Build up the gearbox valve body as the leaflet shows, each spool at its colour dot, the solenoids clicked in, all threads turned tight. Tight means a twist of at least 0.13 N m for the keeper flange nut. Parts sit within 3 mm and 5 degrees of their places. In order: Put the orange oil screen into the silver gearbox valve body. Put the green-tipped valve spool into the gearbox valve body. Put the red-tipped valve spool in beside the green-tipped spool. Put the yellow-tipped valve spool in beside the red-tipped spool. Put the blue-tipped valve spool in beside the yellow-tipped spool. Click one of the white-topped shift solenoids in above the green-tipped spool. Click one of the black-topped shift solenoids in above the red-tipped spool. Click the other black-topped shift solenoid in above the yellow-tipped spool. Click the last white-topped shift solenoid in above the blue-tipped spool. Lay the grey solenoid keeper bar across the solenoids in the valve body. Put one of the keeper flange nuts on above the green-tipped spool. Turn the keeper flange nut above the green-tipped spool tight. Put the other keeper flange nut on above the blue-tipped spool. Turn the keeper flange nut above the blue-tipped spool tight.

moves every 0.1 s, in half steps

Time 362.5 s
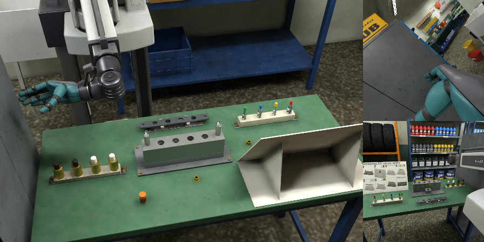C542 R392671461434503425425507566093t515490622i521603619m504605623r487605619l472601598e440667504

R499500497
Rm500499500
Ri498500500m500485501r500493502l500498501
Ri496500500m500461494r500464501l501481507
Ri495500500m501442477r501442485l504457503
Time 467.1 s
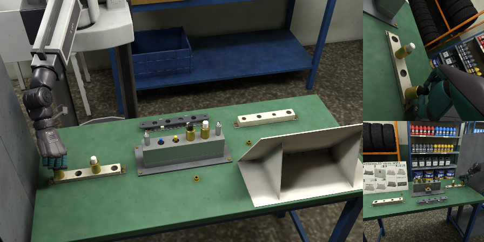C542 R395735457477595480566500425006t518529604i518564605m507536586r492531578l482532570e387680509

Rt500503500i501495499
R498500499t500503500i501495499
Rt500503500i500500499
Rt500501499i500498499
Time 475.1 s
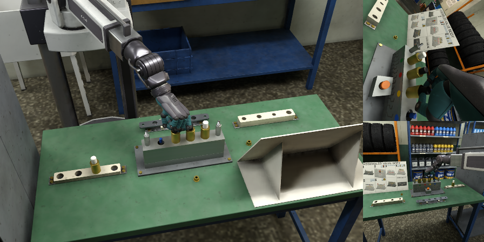C542 R491717477484595473588502453000t517533603i519561603m507533570r493529565l483531557e459665520

hold
hold
hold
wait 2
R496496498
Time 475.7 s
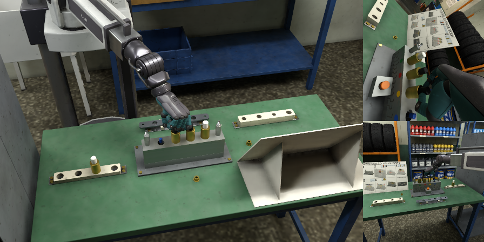C542 R491716477483595473588502453000t517533604i519561604m507533570r493529565l483531557e459664520

R496490498
hold
hold
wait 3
R496496498500500500500t500502498i501496498
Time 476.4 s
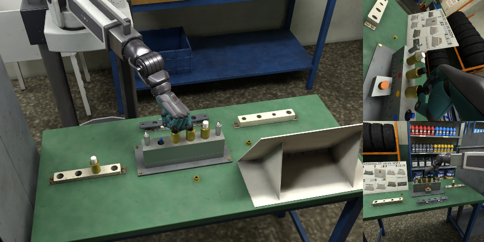C542 R491716477483595473588502453000t518533605i518561605m507533570r493529565l483531557e459664520

R496494498t500499500i500499500r500501500
Ri500501500r500500499
Rt500499500r500499500
Rt500499500i500501500r500499500
Rt500498500
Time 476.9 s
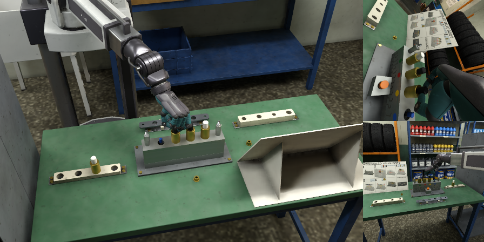C542 R491715477483595473588502453001t518532605i518563606m507533570r493528565l483531557e459663520

Rt500495501i499504500m500500501
Rt499497500i499502499m500501507r499500503l500499504
R499498497t499498499i499504499m500501508
R499494497t499496499i499505500m500502510r499502506l499501508
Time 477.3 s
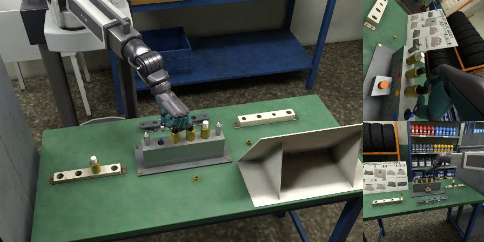C542 R491715477483595473588502453007t518528605i518567605m507533575r492528568l483530560e459663520

R498482499t499493500i499507500m499502507r500502506
R498470499i499506500m499502507r500501504l500501505
R481464488500496500500r500501503
R457464471500494500500t500499500m500501503r499501503l500501502
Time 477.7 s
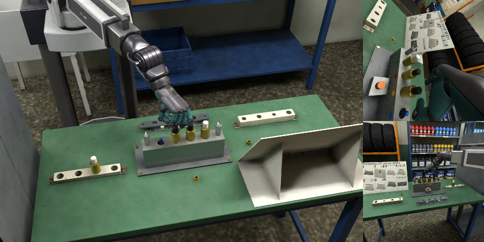C542 R490709476483595472589502454018t517521605i517574605m506535584r492530574l482531566e457658520

R428482452500490500500m500501502l500501502
R406506438500486500500m500501502r500501503l500501502
R390522439503482499500l500501502
R383526448503480499500
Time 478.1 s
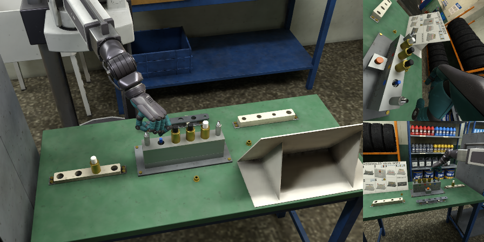C542 R471709465487595472593502464019t517521605i517575605m506536586r492531578l482532568e440658508

R376528465500480500500l500500503
R372528481500480500500
R372530495502480501500l500500501
R372534504502482501500
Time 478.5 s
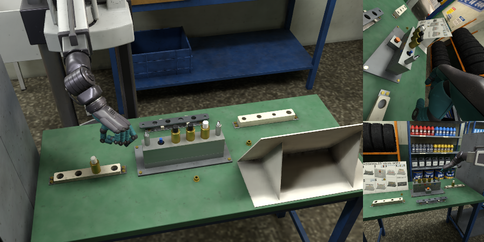C542 R444715460493595470598500479019t517521605i517575605m506536587r492531579l482532570e415663502

R391546507502486501500
R411558506502490501500
R444558505502494501500l500500501
R474548502501496503500
